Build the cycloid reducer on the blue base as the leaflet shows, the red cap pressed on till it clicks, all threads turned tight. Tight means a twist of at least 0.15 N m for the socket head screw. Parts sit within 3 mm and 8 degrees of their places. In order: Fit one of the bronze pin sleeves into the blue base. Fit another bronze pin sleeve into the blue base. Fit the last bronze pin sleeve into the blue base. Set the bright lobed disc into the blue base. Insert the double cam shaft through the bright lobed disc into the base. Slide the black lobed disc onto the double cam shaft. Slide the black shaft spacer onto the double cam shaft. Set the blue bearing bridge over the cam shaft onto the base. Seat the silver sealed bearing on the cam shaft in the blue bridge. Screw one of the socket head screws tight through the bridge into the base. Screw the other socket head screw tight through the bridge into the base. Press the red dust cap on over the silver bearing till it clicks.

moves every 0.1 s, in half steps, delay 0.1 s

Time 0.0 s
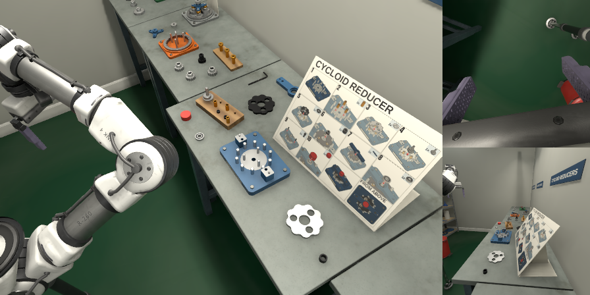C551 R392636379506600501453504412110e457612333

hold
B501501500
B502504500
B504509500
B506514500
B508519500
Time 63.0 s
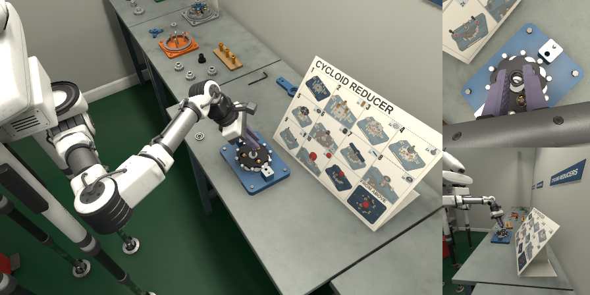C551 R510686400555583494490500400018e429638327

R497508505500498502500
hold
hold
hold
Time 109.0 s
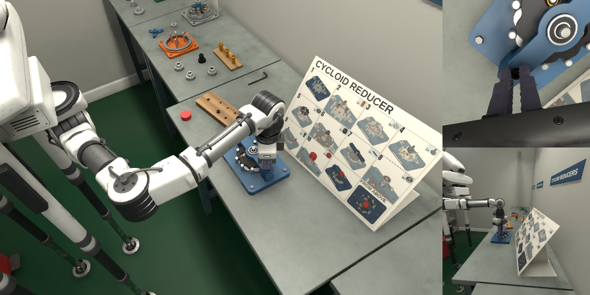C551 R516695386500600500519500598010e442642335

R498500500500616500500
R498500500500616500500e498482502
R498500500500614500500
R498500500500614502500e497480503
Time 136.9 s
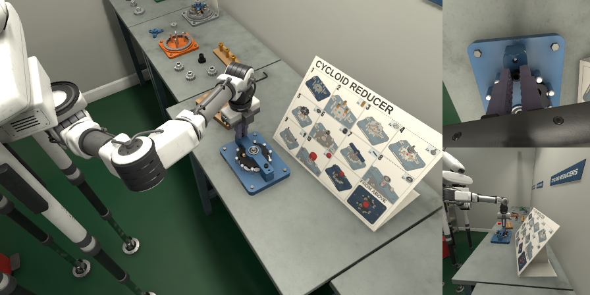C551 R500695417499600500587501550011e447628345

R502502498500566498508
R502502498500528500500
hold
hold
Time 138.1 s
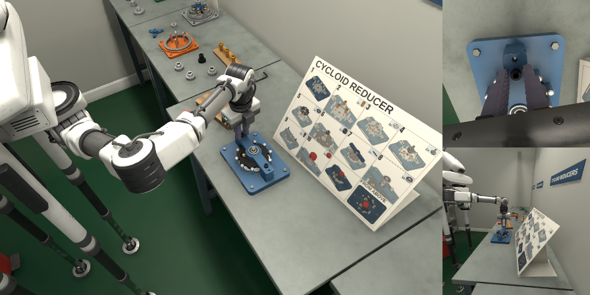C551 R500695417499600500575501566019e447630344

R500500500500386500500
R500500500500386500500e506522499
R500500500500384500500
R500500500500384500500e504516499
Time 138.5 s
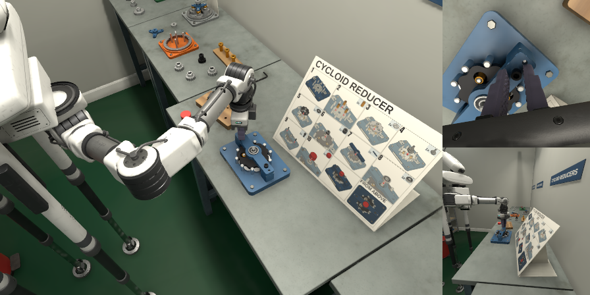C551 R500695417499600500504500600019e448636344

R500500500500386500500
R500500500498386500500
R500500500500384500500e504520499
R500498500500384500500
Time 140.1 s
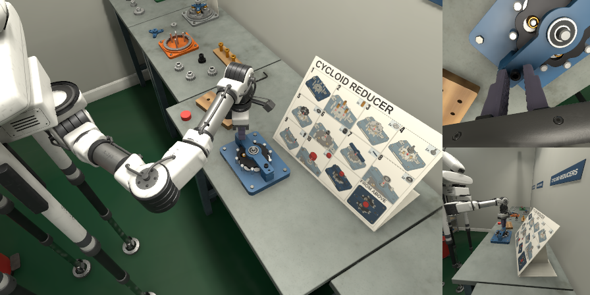C551 R500695417500600500504500400019e450649343

R500498500500428500500
hold
hold
hold
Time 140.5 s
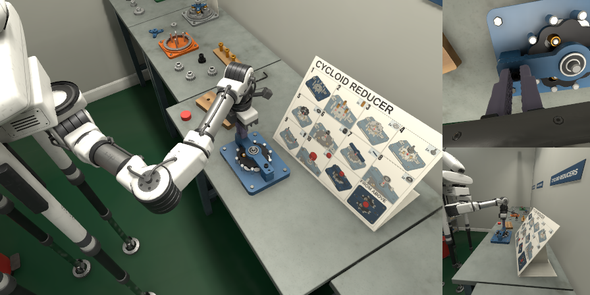C551 R500695417500600500553500415012e451651343

hold
hold
R500502498500544500500e498490498
R500502498500590500500
R500502498500614500500e498482500
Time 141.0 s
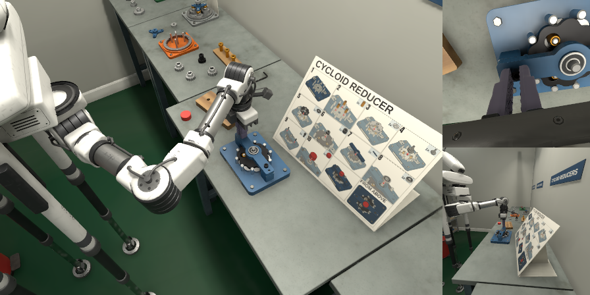C551 R500695417500600500552500414010e451651343

R500502498500616500500
R500502498500616500500e498488498
R500502500500616500500
R500502500500616500500e498482500
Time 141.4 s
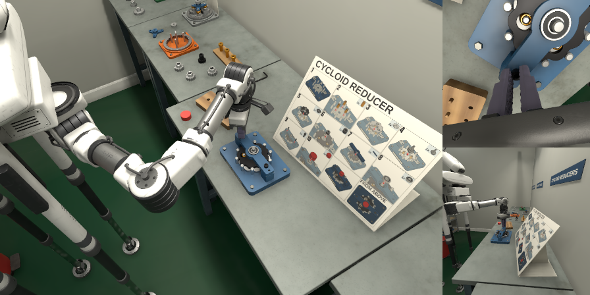C551 R500695417500600500467500405010e450648343

R500502500500616500500
R500502500500616500500e498480502
R500502500500616500500
R500502500500614500500e498486500
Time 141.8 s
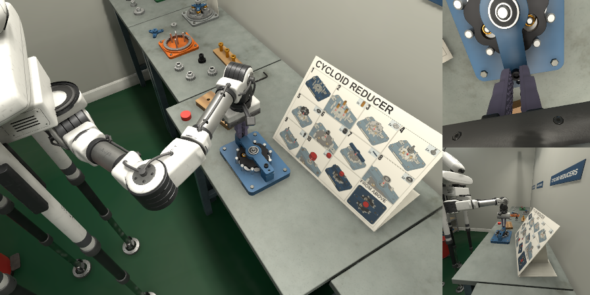C551 R500695417500600499409500459010e450645343

R500502500500614500500e498486500
R500502500500616500500e496482499
R502502500500616500500
R502502500500616500500e496480501
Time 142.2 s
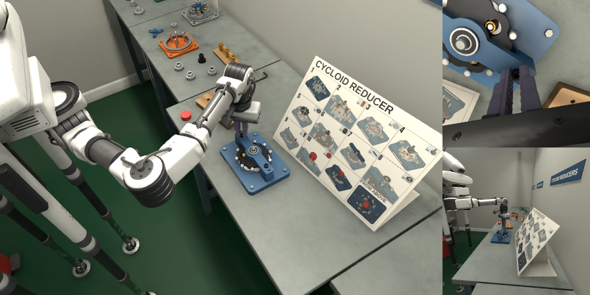C551 R500695417500600499407500537010e449642343

R502502500500616500500
R502502500500616498500e494476499
R502502500500614498500
R502502500500614498500e497476505
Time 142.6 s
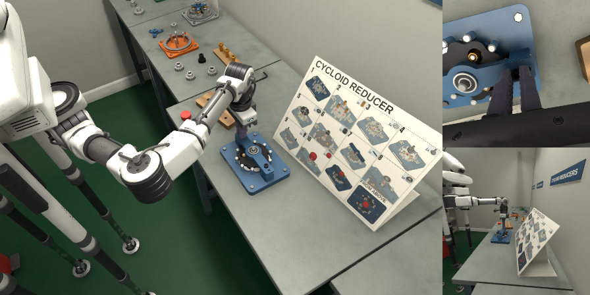C551 R500695417499600499463500593010e449638344

R502502500500616500500
R502502500500616500500e495474503
R502502500500616498500
R502502500500616498500e493470506
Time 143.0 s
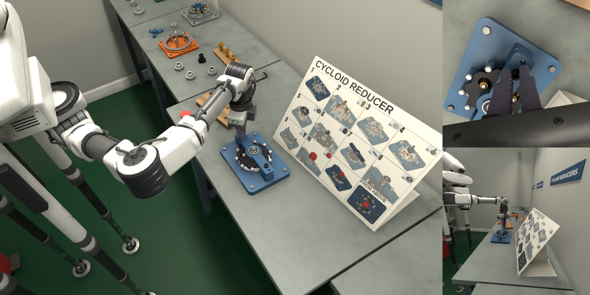C551 R500695417499600500541501591010e448633344

R502502500500614500500
R502502498500614500500e493468508
R502502498500608500510
R502502498500572498509
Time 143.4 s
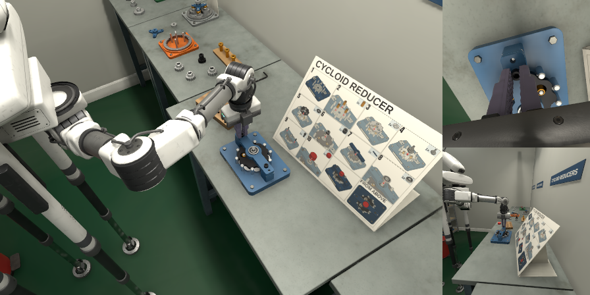C551 R500695417499600500590501543010e447628345

hold
hold
R502502498500500500500
R500500500
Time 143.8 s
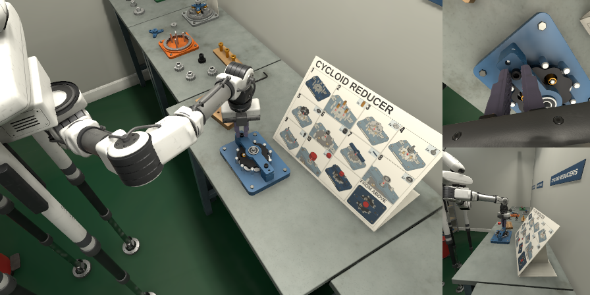C551 R500695417500600500600500503019e446625346

R500498502500492500500
R500498502500454500500e502508498
R500500500500414500500
R500502498498390500500e507528494
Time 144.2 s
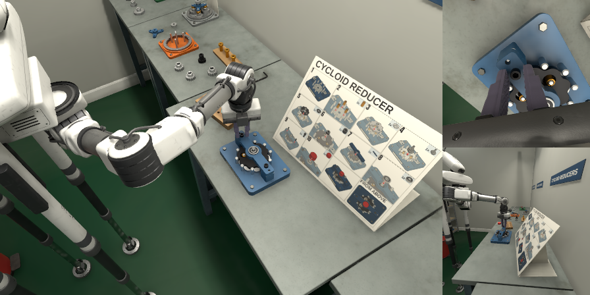C551 R500695417500600500600500507019e446626346

R500500500498386500500
R500500502500384500500e505524495
R500500500500384500500
R500500498500384500500e503522495
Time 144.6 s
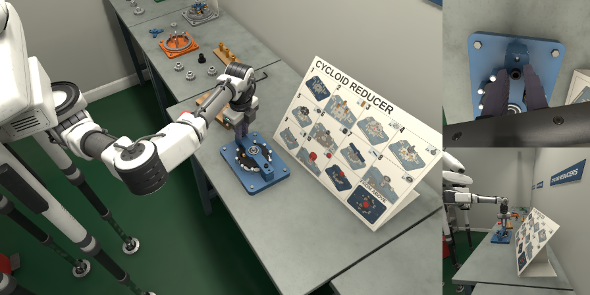C551 R500695417499600499568501573019e448632344

R500500500500386500500
R500500500500386500500e503520497
R500500500500386500500
R500500500498384500500e504516499
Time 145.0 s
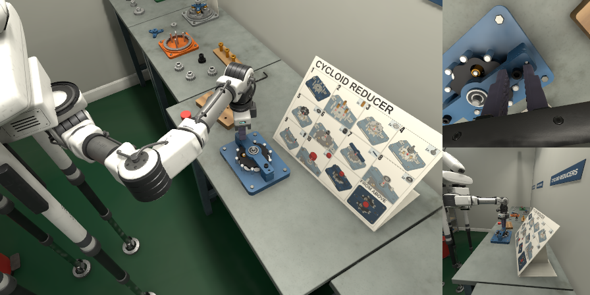C551 R500695417500600500484500599019e448637343

R500502500498384500500
R500500500500384500500e504520499
R500500500500386500500
R500500500500386500500e502516498
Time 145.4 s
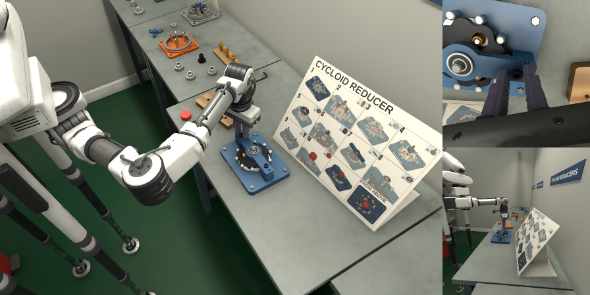C551 R500695417500600499424500565019e449641343

R500500500500384500500
R500500500500384500500e502512500
R500502500500386500500
R500500500498386500500e502514500
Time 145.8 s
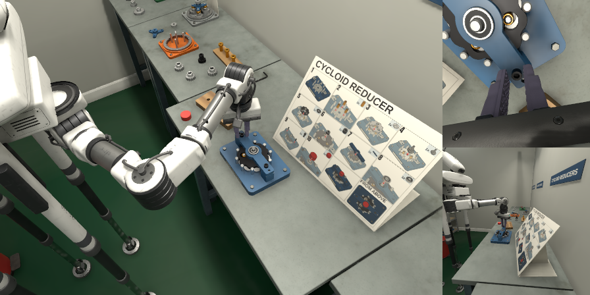C551 R500695417500600500402500480019e450645343

R500500500500384500500e502512502
R500500502500384500500
R500500500500386500500e502510502
R500500500500386500500
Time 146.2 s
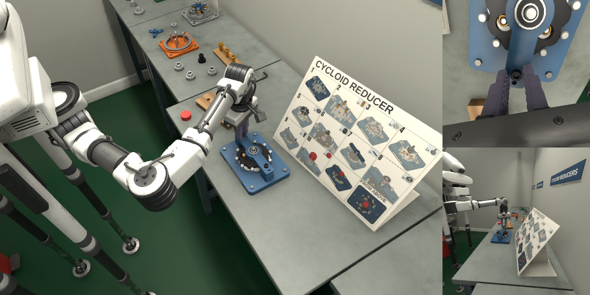C551 R500695417500600500447500415019e450648343

R500500500500384500481e502510502
R500500500500384500500
R500500500500392500500e500508498
R500500500500430500500
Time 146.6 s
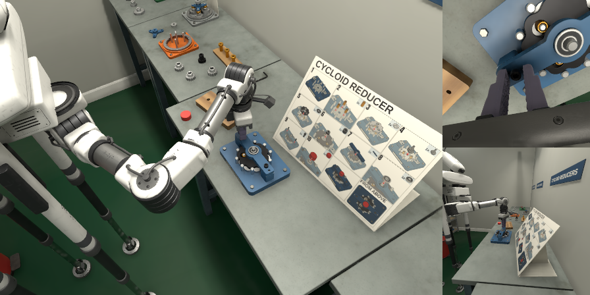C551 R500695417500600500524500403013e451650343

hold
R500500498500496500500
R500500498500500500500
hold
hold
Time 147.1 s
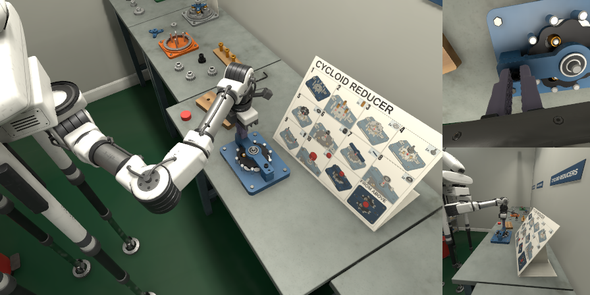C551 R500695417500600500553500415012e451651343

R500500498500546500500
R500500498500590500500e498490498
R500500498500614500500
R500500498500616500500e498488498
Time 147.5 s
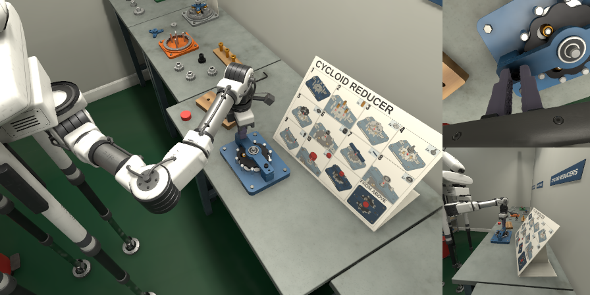C551 R500695417500600500517500401012e451650343

R500500498500618500500e498488498
R500500500500616500500e498482500
R500500500500616500500
R500500500500616500500e498484500
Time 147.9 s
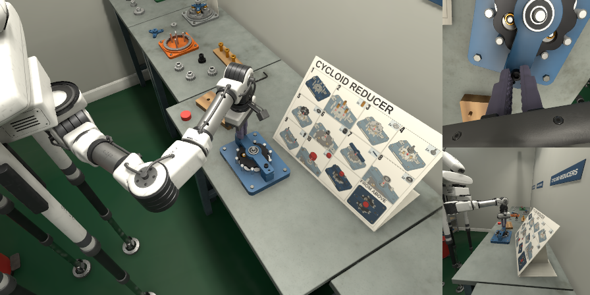C551 R500695417500600500440500420012e450648343

R500500500500616500500
R500500500500616500500e498482500
R500500500500614500500
R500500500500614500500e498482502
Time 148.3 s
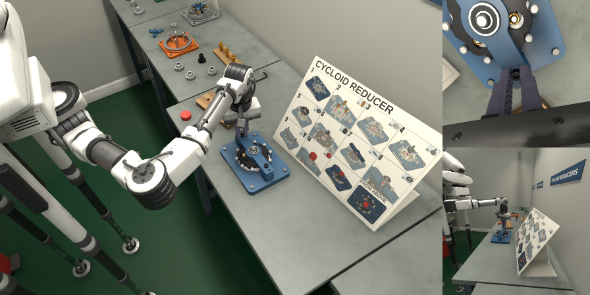C551 R500695417500600499401500488012e450645343

R500500500500616500500
R502500500500616500500e496478501
R502500500500616500500
R502500500500616500500e496478501
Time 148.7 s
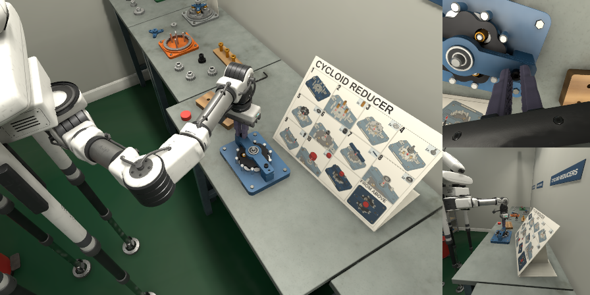C551 R500695417500600499416500555012e449641343

R502500500500616498500
R502500500500614498500e497478503
R502500500500614498500
R502500500500616500500e495474503
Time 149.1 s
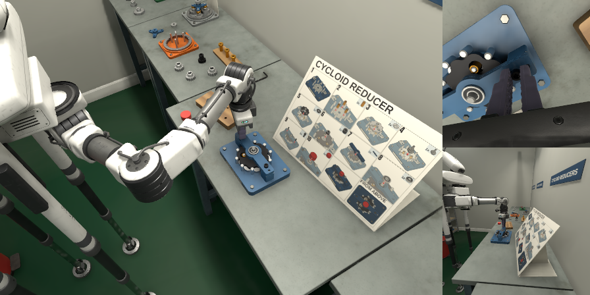C551 R499695417499600499491501600012e449637344

R502500500500616500500
R502500500500616498500e495472505
R502500500500614498500
R502500498500614498500e493470506
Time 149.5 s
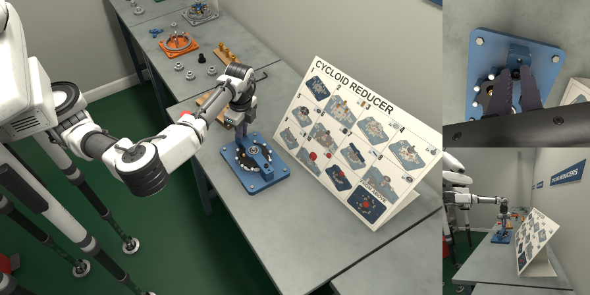C551 R500695417499600499566501575012e448633344

R502500498500616500500
R502500498500608500510e493470508
R502500498500570500507
R502500498500530498500
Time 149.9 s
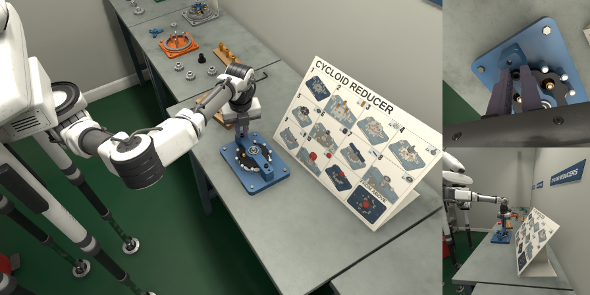C551 R500695417499600500600501509012e447627345

hold
hold
hold
R500500500500492500500
